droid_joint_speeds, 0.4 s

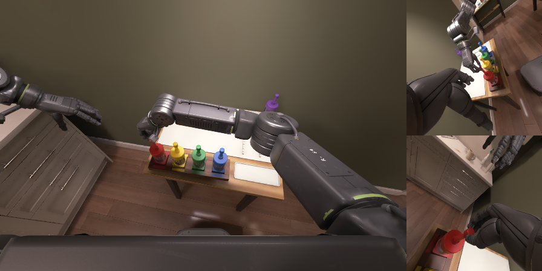R joints 66 -1 -83 79 59 -55 12, 462 204 1059, -1 1 -100, 37 93 0, 11, tips 13 27 104, 21 50 106, 6 50 105, -9 36 47, -18 35 43. L joints -49 98 42 96 130 -68 -73, 437 392 1167, 0 0 -100, -26 97 0, 81, tips 13 10 103, 18 -89 104, 3 -90 105, -11 -90 102, -24 -88 86. Torso joints 898. Base. Head 0 55. Camera 126 4 1557, 57 0 -82, 0 -100 0

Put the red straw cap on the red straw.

[-0.06, -0.01, -0.03, -0.07, -0.03, 0.07, -0.04, 1.00, 0.003, 0.000, 0.001, 0.000, 0.000, 0.000, 0.000, 0.000, 0.000, 0.000, 0.000, 0.000, 0.000, 0.000, 0.000, 0.00, 0.00, 0.00, 0.00, 0.00, 0.00, 0.00, 0.00, 0.000, 0.000, 0.000, 0.000, 0.000, 0.000, 0.000, 0.000, 0.000, 0.000, 0.000, 0.000, 0.000, 0.000, 0.000, 0.000, 0.000, 0.000, 0.000, 0.00, 0.00]
